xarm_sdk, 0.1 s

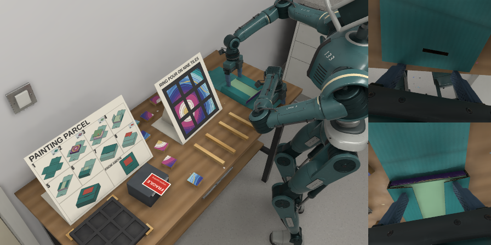R 460 -232 44, -18 9 -98, -43 -90 0, 90. L 231 -95 22, -25 -3 -97, -47 -87 15, 90. Base. Camera 368 1168 1129, 17 -68 -71, -97 -25 0
right.set_servo_cartesian([460.3, -232.4, 44.0, -179.9, 11.5, -25.7])
right.set_gripper_position(694)
left.set_servo_cartesian([230.9, -95.0, 21.7, 171.2, 11.8, -30.3])
left.set_gripper_position(692)
base.move(0.0, 0.0, 0.0)

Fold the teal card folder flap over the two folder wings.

right.set_servo_cartesian([456.6, -233.1, 38.8, -180.2, 12.4, -25.7])
right.set_gripper_position(695)
left.set_servo_cartesian([236.0, -96.7, 20.7, 172.7, 9.7, -31.5])
left.set_gripper_position(693)
base.move(0.0, 0.1, 0.0)
